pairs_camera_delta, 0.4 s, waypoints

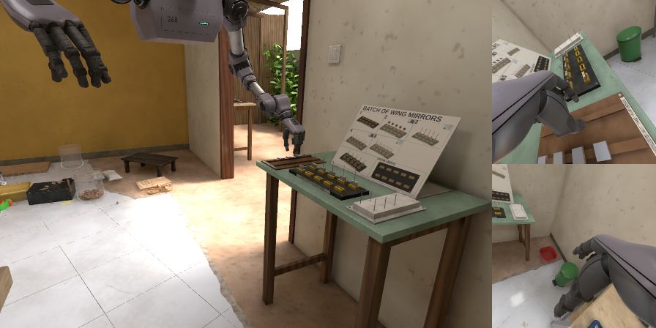R -293 -152 500, 6 89 46, 89 16 -43, 96, tips 15 -12 123, 26 105 124, 5 106 125, -16 106 122, -40 102 103. L 203 -64 1283, -2 96 28, -58 -24 78, 22, tips 15 -21 124, 23 -72 126, 5 -44 74, -11 -40 66, -27 -38 59. Base. Camera 384, 1 -95 -30

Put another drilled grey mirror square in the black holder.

R: position x=+0 y=+0 z=+0 thumb thumb_x=+0 thumb_y=+0 thumb_z=+0 | L: position x=-10 y=-7 z=+58 rotation rx=-8.1 ry=-5.6 rz=+19.3 grip=+1 thumb thumb_x=+0 thumb_y=+0 thumb_z=+0 index index_x=+0 index_y=+0 index_z=+0 middle middle_x=+0 middle_y=+0 middle_z=+0 ring ring_x=+0 ring_y=+0 ring_z=+0 little little_x=+0 little_y=+0 little_z=+0
